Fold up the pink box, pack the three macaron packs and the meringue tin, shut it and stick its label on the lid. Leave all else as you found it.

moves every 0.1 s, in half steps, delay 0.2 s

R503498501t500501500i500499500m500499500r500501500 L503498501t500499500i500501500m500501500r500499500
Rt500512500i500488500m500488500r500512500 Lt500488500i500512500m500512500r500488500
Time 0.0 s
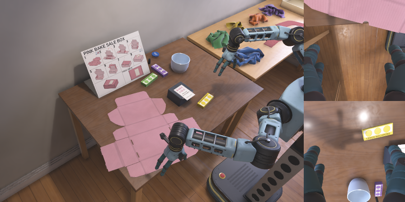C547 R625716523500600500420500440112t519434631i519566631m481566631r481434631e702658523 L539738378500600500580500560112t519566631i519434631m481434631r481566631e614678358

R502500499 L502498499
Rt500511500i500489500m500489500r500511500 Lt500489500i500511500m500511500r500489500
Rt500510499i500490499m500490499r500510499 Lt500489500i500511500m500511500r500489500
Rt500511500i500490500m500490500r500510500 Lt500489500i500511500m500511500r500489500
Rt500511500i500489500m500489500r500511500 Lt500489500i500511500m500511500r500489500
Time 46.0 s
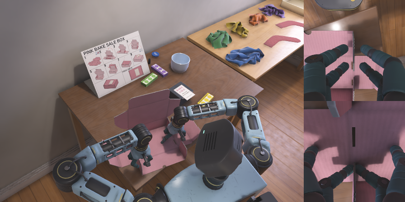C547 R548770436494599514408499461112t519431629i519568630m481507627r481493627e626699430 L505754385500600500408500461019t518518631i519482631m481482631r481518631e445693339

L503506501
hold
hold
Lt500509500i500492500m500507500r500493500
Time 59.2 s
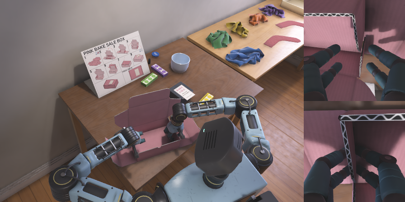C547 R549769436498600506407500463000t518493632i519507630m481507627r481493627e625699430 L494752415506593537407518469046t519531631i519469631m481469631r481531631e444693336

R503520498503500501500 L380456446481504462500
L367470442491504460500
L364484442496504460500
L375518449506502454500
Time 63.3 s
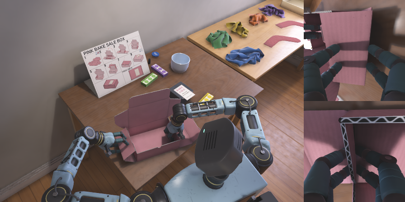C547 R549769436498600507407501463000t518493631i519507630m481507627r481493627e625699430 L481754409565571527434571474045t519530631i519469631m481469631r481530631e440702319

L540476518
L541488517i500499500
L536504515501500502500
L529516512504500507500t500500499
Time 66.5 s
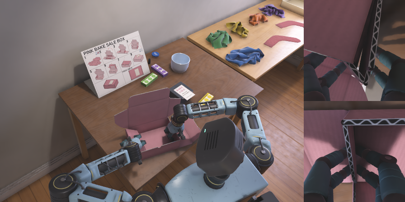C547 R549769436496600509407500463000t519493631i519507630m481507627r481493627e625699430 L495760417497571571411530466053t519528630i519459630m481478631r481527630e441702328

L483522496500496507500
L485524498495496515500e503496519
L487524499489496524500e507494538
L488526500484496531500
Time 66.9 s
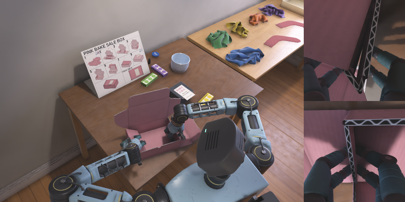C547 R549769436496600509407500463000t519494631i519507630m481507627r481493627e625699430 L494760416495569572410529467054t519526630i519456630m481476632r481524629e441702328

L492520503486496530500
L496508500491498520500t500499500i500506500m500513497r500498500
Lt500498500i500505500m500514497r500497500
Lt500497499i500506499m500514496r500495499
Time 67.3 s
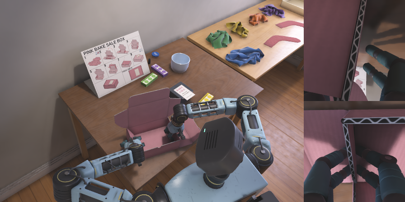C547 R549769436496600509407500463000t519493631i519507630m481507627r481493627e625699430 L493763417484572568407514465041t519526630i519469630m481479631r481524629e443702335

Rt500503500 Lt500497499i500507499m500515495r500495499
R499500498500500500500 L499500498500500500500t500497499i500508498m500515495r500495499
Lt500497500i500509499m500516495r500495499
Lt500497499i500509498m500516494r500495498
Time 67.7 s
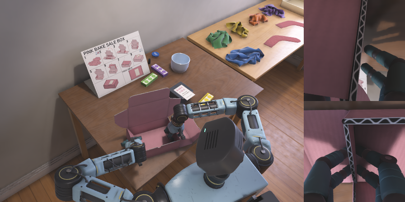C547 R549769436496600508407500463000t519494632i519508630m481507627r481493627e625698430 L494763417484572568407512465035t519523629i519472630m481482630r481519629e444702336

Lt500491499i500514497m500521493r500489497
Lt500490498i500514496m500521492r500488496
Lt500490498i500514496m500522492r500487496
R504504500 L494502499498498501500t500490497i500513496m500522490r500486495
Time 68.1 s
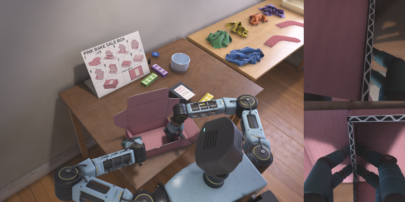C547 R548769436496600508407500463000t519494632i519508631m481507627r481492627e625698430 L494763417484572568407512465024t519519629i519479629m481487630r481516628e443702335

R507508500503498501500t500503500 L490506499497496502500i500514495m500524488r500485494
R509510499 L486508500494496509500t500489496m500525487r500484493
L486510500489496516500i500515494m500526486r500484493
Ri500486493 L488510500490496521500t500490496i500516494m500528485r500483493
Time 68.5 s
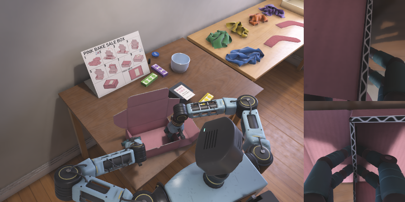C547 R549769436496600508407499463000t519495632i519509631m481507627r481492627e626698430 L493763416482572567407510464020t519517629i519481629m481487630r481514628e444702336

Ri500487494 Lt500491496i500516493m500529483r500483492
Lt500491496i500516493m500529483r500482492
Li500516493m500530482r500481491
Lt500491496i500517492r500480490
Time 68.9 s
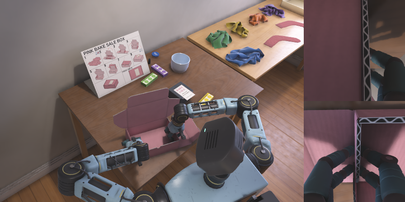C547 R549769436496600508407499463000t519496632i519510631m481507627r481492627e626698430 L492763417476573564407501464014t518514627i519483628m481489629r481513628e445701340

Lt500490496i500518492m500531480r500479489
Li500519492m500532480r500478489
Lt500491496i500517492m500530482r500481490
L493510500t500495498i500509496m500524487r500487494
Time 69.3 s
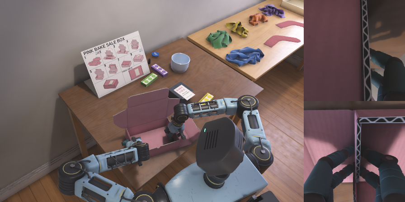C547 R549769436496600508407499463000t519496632i519510631m481507627r481492627e626699430 L492763417475573564407500464012t518513627i519484628m481490629r481513627e445701340

L493514500t500499500i500504498m500520490r500492497
L493520500t500501501i500501500m500517493r500495499
L493524500t500502501i500499500m500515494r500497499
L493530500m500512496r500498500
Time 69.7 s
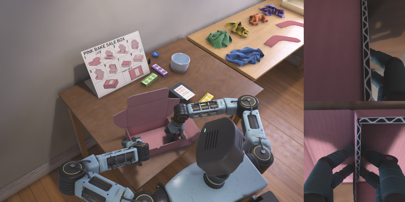C547 R549769436496600508407499463000t519496632i519510631m481507627r481492627e626699430 L492764416475573564407500464014t518514628i519484628m481490629r481514628e445701340

L491532501i500499500m500510496r500498500
L491534501t500501500i500498500m500509497r500499500
L491532501i500497501m500506498r500499500
Lt500502501r500499500
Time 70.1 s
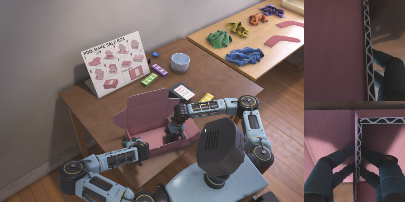C547 R549769436496600508407499463000t519496632i519510631m481507627r481493627e626699430 L493765416475575562407500463017t518516629i519483628m481493628r481515628e446702341

L489526502507500503500r500499500
hold
Li500499500m500504499r500499500
hold
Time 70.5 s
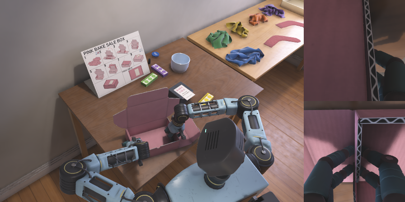C547 R549769436496600509407499463000t519496632i519510631m481507627r481493627e626699430 L493766416476577560407500463021t518518629i519481629m481493629r481516629e446701342

Lt500496499i500503499m500508498r500495499
hold
Li500503500
R498502501500500500500 L498502501500500500500
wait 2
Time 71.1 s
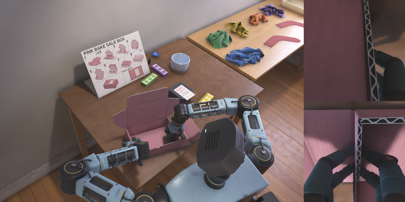C547 R549769436496600509407499463000t519496632i519510631m481507627r481493627e626699430 L493766416476577559407500463016t518516629i519483629m481494630r481515629e446701342

hold
Rt500504499i500488495
L497506502
L497510502507500503500
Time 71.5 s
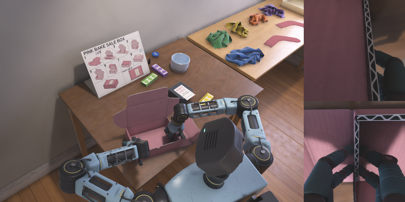C547 R549769436496600508407499463000t519494633i519509631m481507627r481493627e626699430 L493765416476577559407500463016t518516629i519483629m481494630r481515629e446701342

L495516503509500504500
Rt500505499 L492520503512500504500
L492524503512500504500
L490526504512500504500
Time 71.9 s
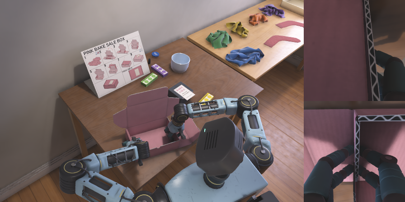C547 R549769436496600509407499463000t519495633i519509631m481507627r481493627e626698430 L493765416476576560407500463016t518516629i519483629m481494630r481516629e446702341

hold
hold
hold
hold
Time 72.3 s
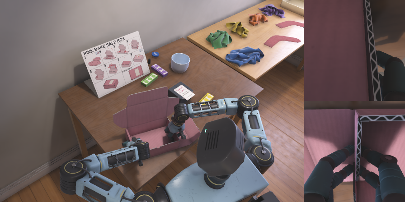C547 R549769436496600509407499463000t519495633i519509631m481507627r481493627e626698430 L493766416476576560407500463016t518516629i519483629m481494630r481516629e446702342

Rt500502499i500494497m500494497r500506497 L490520504t500499500m500504499r500498500
Rt501500500i500499500m500499500r500501500 L490516504t501500500m500499500r500500501
Rt500498500i500502500m500502500r500498500 L489510502t500502500i500498500m500498500r500502500
R498496501t500495500i500504500m500504500r500496500 L489506502t500504500i500495500m500496500r500504500
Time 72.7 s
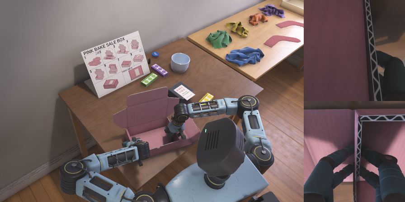C547 R549769436496600508407499463000t519495633i519510631m481507627r481492627e626699430 L493766416476576560407500463016t518516629i519483629m481494630r481516630e446702342

R498464501496500498500t499484499i500510499m500512501r500488501 L491502501t500512501i500488501m500483500r500512500
R500424500492500495500t499470497i500522499m500527503r500473503 L490498499i500491501m500477500
R502390499489500493500i500518500m500524503r500476503 L492496498502500499500i500492502m500482501r500509501
R512382504487500494500t500487499i500512500m500515502r500485502 L494498499492500495500t500504501i500496501
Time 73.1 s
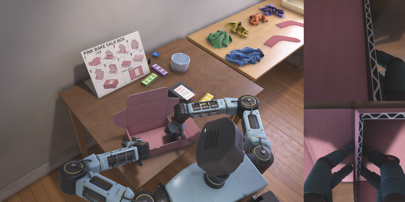C547 R549766436496600507407499463014t519486633i519516631m481514628r481485628e626697430 L492765416475575562407500463030t518523630i519477630m481485630r481522630e446702341

R548404519485500510500t500498500m500503500r500498500 L497500499474500488500
R587432537483500525500t500502501i500501500m500499500r500502500e622490468 L502500499459502483500
R624458550480500539500r500502500 L506500498448502478500i500499500r500501500
R640476556480500543500 L510500501445500476500e514476534
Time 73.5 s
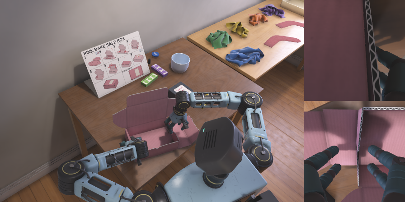C547 R553749438495600500407496463047t519468631i519531631m481532631r481468631e635692427 L491765416478580555407500463041t518529631i519472631m481471631r481528631e446700341

R641496558481500548500 L508502502443500474500e518482540
R632518556481500548500 L506502501443500474500
R619550550478500552500 L504504500447500477500
R602578542480500551500 L507506500454500479500
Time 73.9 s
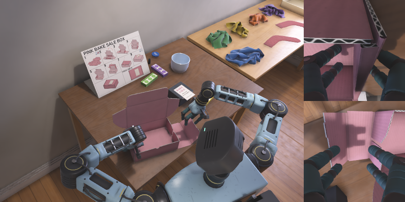C547 R574745447470595488412468465046t519469631i519531631m481531631r481469631e660696414 L492766416489596527407500463042t518529631i519471631m481471631r481529631e448697347

R572594528486500537500 L509512499470500486500
R540594515 L511516498
R517568504 L510520496
L507520496
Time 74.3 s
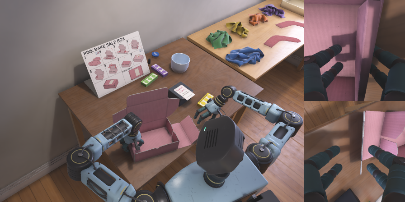C547 R590757453447582479424442470046t519469631i519531631m481531631r481469631e668700407 L494767416499600503407500463042t518529631i519471631m481471631r481529631e452698352

L505520497500500500500
L504518500
L502518499
Li500497501m500497500
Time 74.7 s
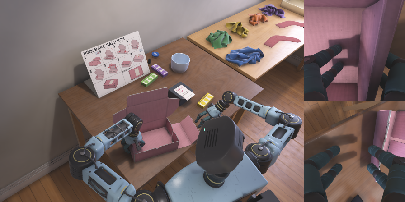C547 R591764453445581479425441470046t519469631i519531631m481531631r481469631e668701407 L495770416500600502407501463041t518529631i519472630m481472631r481529631e452699353

Li500496502m500496501
hold
Li500495502m500495501
Li500494503m500495502
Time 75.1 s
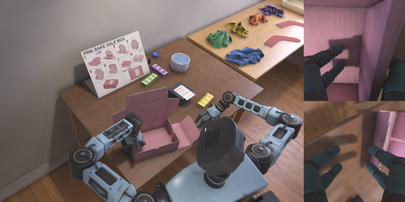C547 R591764453445581479425441470046t519469631i519531631m481531631r481469631e668701407 L495770416501600502407502463040t518529631i519473629m481473630r481529631e452700353

R491504494497502507500 Lm500494502
R477510482491502520500 Li500493503
R462512474488504526500 Li500493503m500493502
R449512471491504523500 Li500492503
